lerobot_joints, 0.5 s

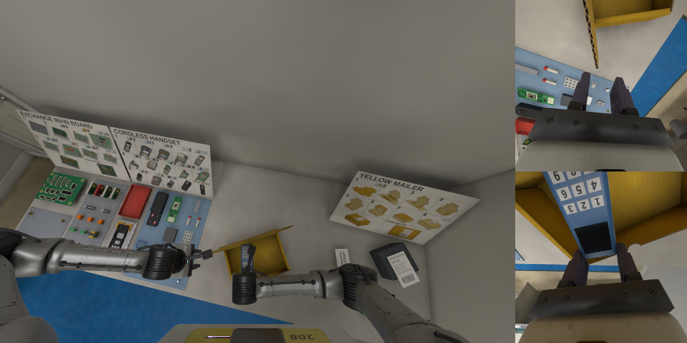R joints 11 13 -91 108 11 -94 91, 105 39 110, 0 1 -100, 0 -100 -1, 47. L joints 51 60 -123 133 21 -51 7, 175 223 176, 0 -24 -97, -100 0 0, 35. Torso joints 597. Base. Head 0 69. Camera 216 0 921, 36 0 -93, 0 -100 0
{"right_j1.pos": 10.8, "right_j2.pos": 13.2, "right_j3.pos": -90.9, "right_j4.pos": 107.5, "right_j5.pos": 10.7, "right_j6.pos": -93.8, "right_j7.pos": 91.4, "right_grip.pos": 50, "left_j1.pos": 50.9, "left_j2.pos": 60.1, "left_j3.pos": -122.6, "left_j4.pos": 132.8, "left_j5.pos": 21.4, "left_j6.pos": -50.5, "left_j7.pos": 7.4, "left_grip.pos": 37, "t1.pos": 597.5, "forward.pos": 0.0, "left.pos": 0.0, "turn_left.pos": 0.0, "pan.pos": 0.0, "tilt.pos": 68.7}

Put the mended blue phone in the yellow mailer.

{"right_j1.pos": 15.7, "right_j2.pos": 11.9, "right_j3.pos": -91.4, "right_j4.pos": 104.4, "right_j5.pos": 15.3, "right_j6.pos": -91.8, "right_j7.pos": 81.7, "right_grip.pos": 42, "left_j1.pos": 50.8, "left_j2.pos": 60.1, "left_j3.pos": -122.7, "left_j4.pos": 132.8, "left_j5.pos": 21.3, "left_j6.pos": -50.5, "left_j7.pos": 7.4, "left_grip.pos": 37, "t1.pos": 597.5, "forward.pos": 0.0, "left.pos": -0.1, "turn_left.pos": 0.0, "pan.pos": 0.2, "tilt.pos": 68.6}
